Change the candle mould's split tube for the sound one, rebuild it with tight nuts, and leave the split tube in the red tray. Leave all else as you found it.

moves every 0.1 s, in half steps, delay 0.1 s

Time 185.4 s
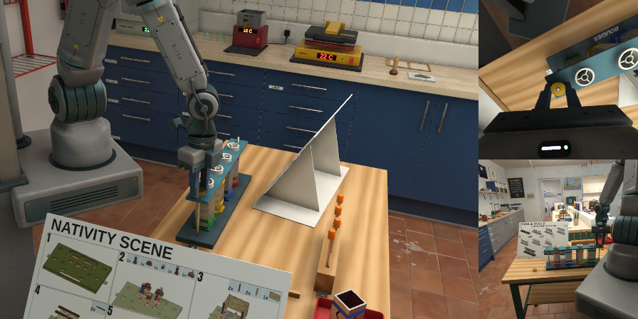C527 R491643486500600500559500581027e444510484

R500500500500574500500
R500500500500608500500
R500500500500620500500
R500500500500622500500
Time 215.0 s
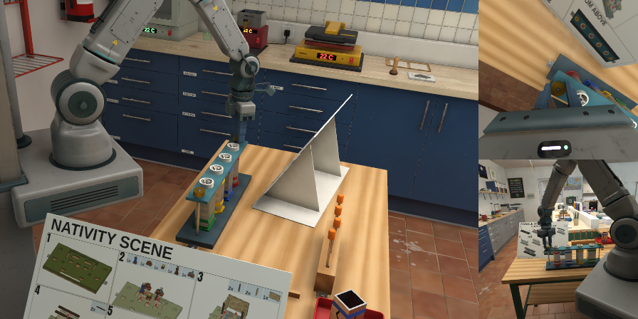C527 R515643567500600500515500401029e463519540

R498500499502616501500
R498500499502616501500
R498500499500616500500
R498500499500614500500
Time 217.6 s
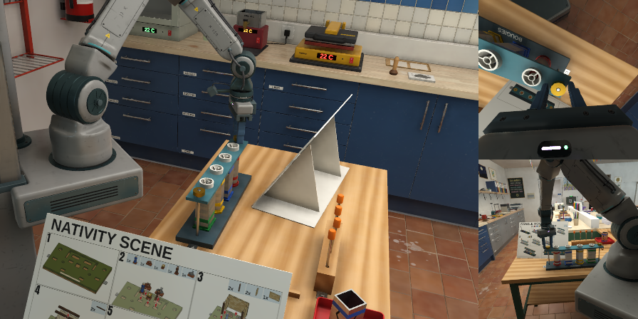C527 R515643567500600500476500597039e449525566

R500500500500410500500
R502500499500388500500
R502500499500384500500
R500500500500384500500
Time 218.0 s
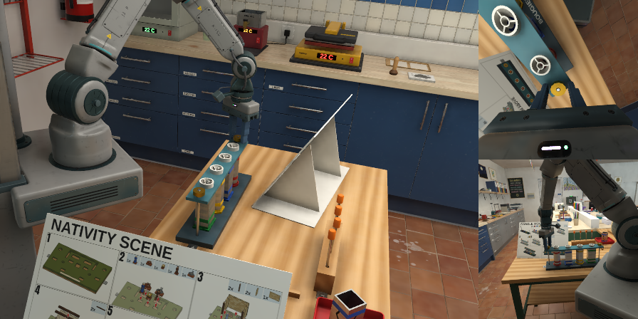C527 R515643567500600500417500556039e453522559

R500500500500386500500
R498500499500386500500
R500500500500384500500
R500498500500384500500
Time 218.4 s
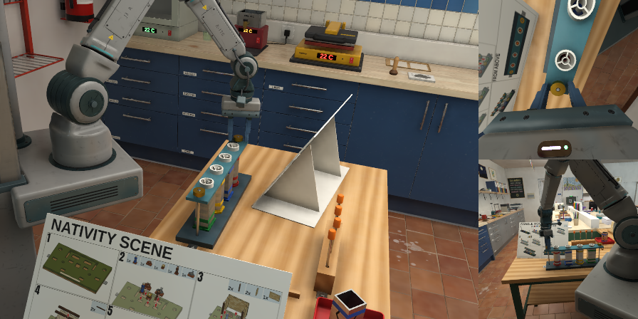C527 R515643567500600500403500474039e457520552

R500498500500386500500
R500500500500386500500
R500500500501384498500
R500500500501384498500
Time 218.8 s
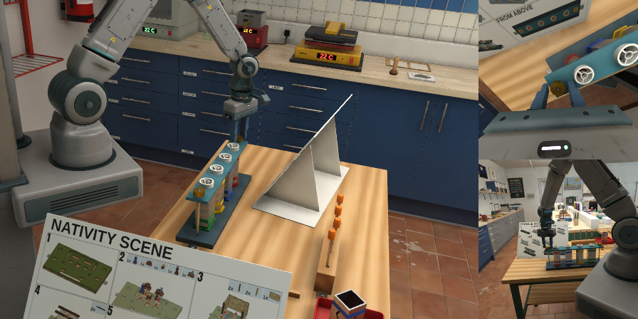C527 R515643567500600500446500416039e460519547

R498500499500384500500
R501500498498386499500
R502500499498386499500
R500500500500384500500
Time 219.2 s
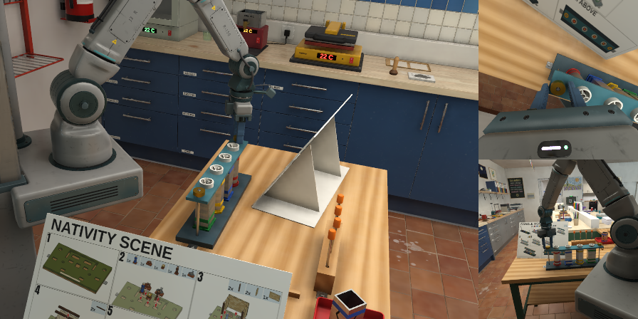C527 R515643567501600500528500404039e463519540

R500500500500384500500
R498500499498386499500e521504462
R498500499498386499500
R500500500500384500500
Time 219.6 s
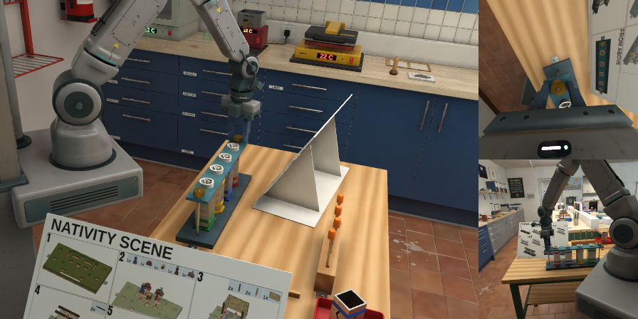C527 R515643568500600500591499458039e467519533

R502500501500384500500
R500500500500386500500
R500500500498386499500
R500500500498384499500
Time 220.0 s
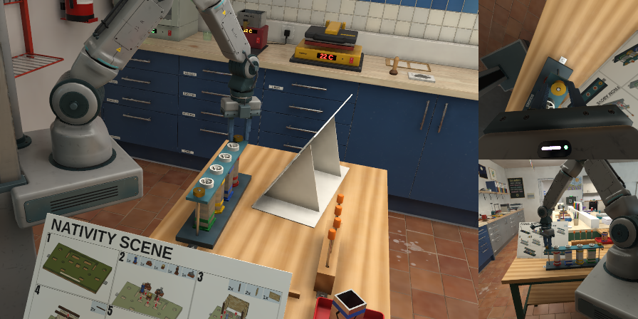C527 R515643568500600500592500540039e471521525

R500500500500384500500
R501502498499386502500
R501500498500386500500
R500500500500384500500
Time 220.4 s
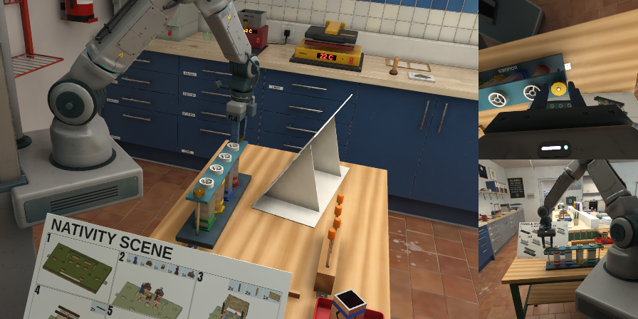C527 R515643567500600500530500595039e476523518

R498500501500384500500
R500502500500384500500
R500500500500392500500
R500500500500432500500
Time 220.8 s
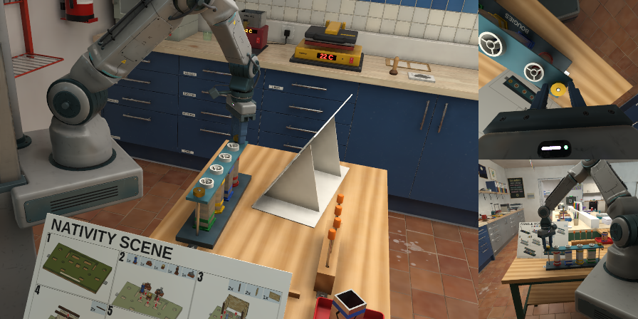C527 R515643568500600500441500580039e482529508

R500500500500476500461
hold
hold
hold
hold
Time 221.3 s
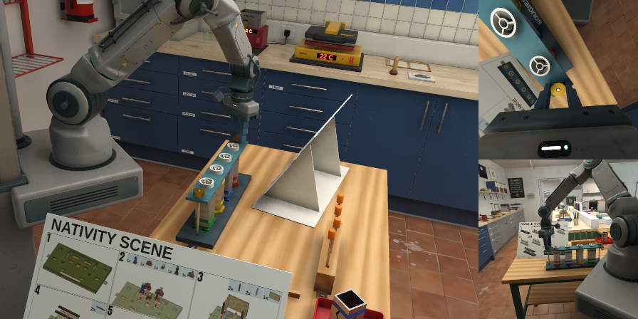C527 R515643568500600500432500574028e482529507

hold
R500500500500508500500
R500500500500546500500
R500500500500590500500
R500500500500612500500
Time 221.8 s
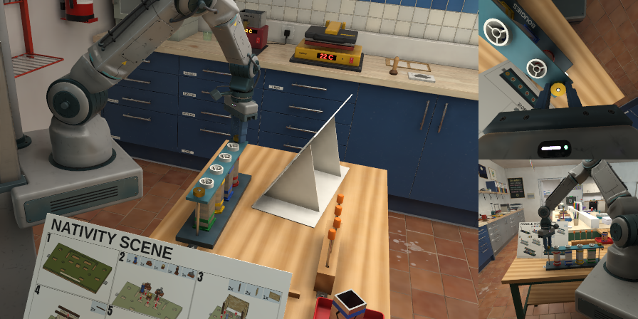C527 R515643568500600500451500587028e481529509

R500500500500616500500
R500500500500616500500
R501500498500614500500
R501500498500614500500
